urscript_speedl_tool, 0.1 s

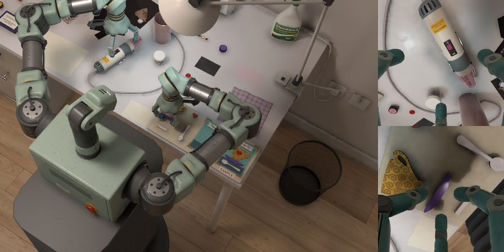R 51 1635 905, 0 100 0, -54 0 -84, 41, tips 0 -28 146, 24 14 146, -25 15 147. L -147 1540 1161, 0 100 0, -68 0 73, 105, tips 0 61 147, 53 -30 147, -53 -30 146. Base. Camera 1678, 7 88 47, 100 -8 0

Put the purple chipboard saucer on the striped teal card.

speedl(in_tool([0.000, 0.000, 0.000, 0.00, 0.00, 0.00]), a=5) # right
rq_move(181) # right
set_thumb([0.000, 0.000, 0.000]) # right
set_index([0.000, 0.000, 0.000]) # right
set_middle([0.000, 0.000, 0.000]) # right
speedl(in_tool([0.000, 0.000, 0.000, 0.00, 0.00, 0.00]), a=5) # left
rq_move(67) # left
set_thumb([0.000, 0.000, 0.000]) # left
set_index([0.000, 0.000, 0.000]) # left
set_middle([0.000, 0.000, 0.000]) # left
set_base([0.000, 0.000, 0.00])
